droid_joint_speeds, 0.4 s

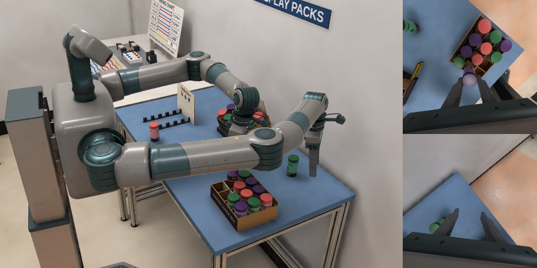R joints 94 17 -93 57 -94 88 -101, 802 -166 144, 10 -8 -99, -63 -78 0, 66. L joints 95 7 -89 93 -79 97 -132, 527 -56 168, -11 9 -99, -63 -78 0, 41. Torso joints 682. Base. Camera 24 -1156 1025, 28 80 -53, 94 -33 0

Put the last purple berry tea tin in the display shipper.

[0.00, 0.00, 0.00, 0.00, 0.00, 0.00, 0.00, 0.48, -0.17, 0.00, -0.11, 0.03, -0.19, -0.13, 0.01, 0.76, 0.000, 0.000, 0.000, 0.000]
